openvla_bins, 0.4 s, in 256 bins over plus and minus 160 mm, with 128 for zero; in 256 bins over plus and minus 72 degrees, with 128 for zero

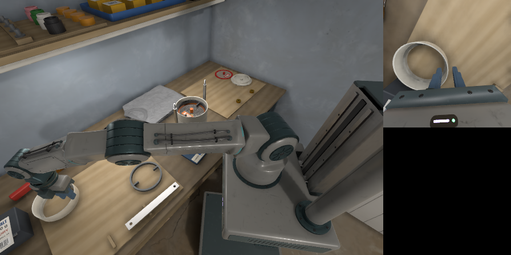R -470 259 672, 4 69 72, 100 1 -6, 26. Base. Camera 736, -3 -69 -73

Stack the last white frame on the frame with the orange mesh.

130 144 145 128 128 128 60 128 128 128
